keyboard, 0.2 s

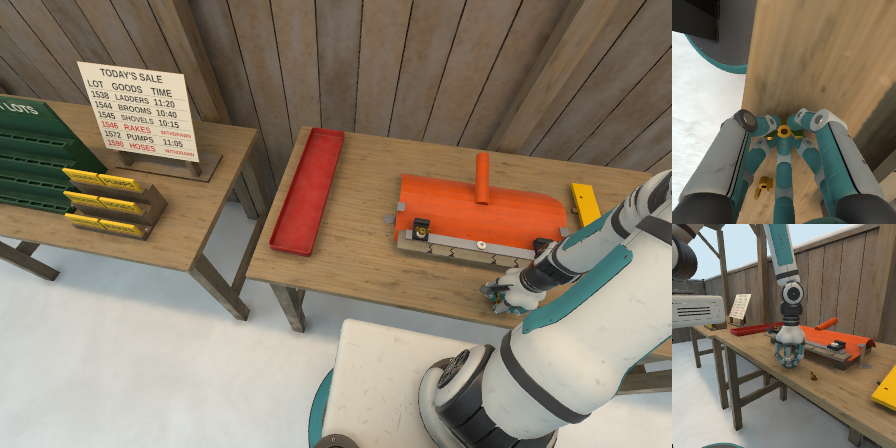R 453 817 262, 0 100 0, 75 0 66, 9, tips 0 -20 147, 19 -7 146, 7 8 148, -4 6 146, -9 -5 148. Base. Camera 833, 0 85 53, 100 0 0

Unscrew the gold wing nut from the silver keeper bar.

> x9 thumb 0 -7 4 index 9 0 4 middle 9 12 8 ring -5 8 5 little -12 -4 8
